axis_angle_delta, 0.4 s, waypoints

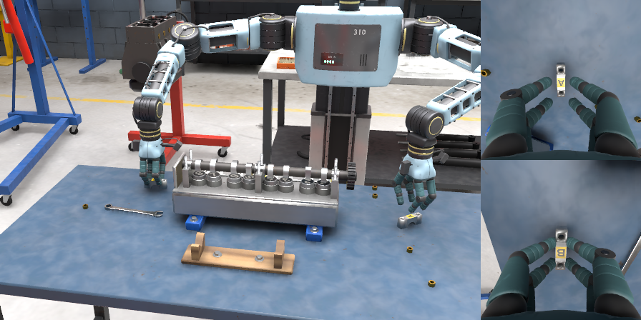R 429 -536 834, 0 0 -100, 100 8 0, 10, tips 18 -12 130, 19 14 131, -19 12 131, -19 -14 131. L 505 191 868, 0 -1 -100, 82 57 0, 25, tips 19 20 131, 19 -21 131, -19 -21 131, -19 21 131. Base. Camera 1728 -16 1516, -89 -18 -41, -19 98 -1

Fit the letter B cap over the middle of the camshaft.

right position: 0.8 2.4 12.2; rotation: 0.01 -0.04 1.00 7.0; gripper: 0.0; thumb: 0.0 1.3 -0.6; index: 0.0 -2.0 -1.0; middle: 0.0 -2.1 -1.1; ring: 0.0 2.0 -1.0
left position: 0.0 0.0 0.0; gripper: 2.5; thumb: 0.0 0.0 0.0; index: 0.0 0.0 0.0; middle: 0.0 0.0 0.0; ring: 0.0 -0.1 0.0
base: 0.0 0.0 0.0
